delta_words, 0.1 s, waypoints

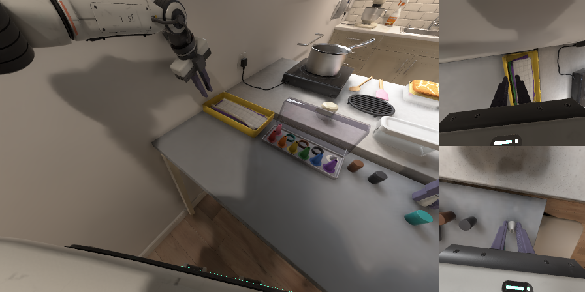R 581 405 162, 0 100 0, 77 0 -64, 24. L -50 284 548, 26 90 35, 59 -43 68, 20. Base. Head 10 48. Camera 425, 0 74 67, 100 0 0

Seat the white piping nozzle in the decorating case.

R up 13 tipaway 0 close 3 L right 0 tipright 1 B500500500 E499497
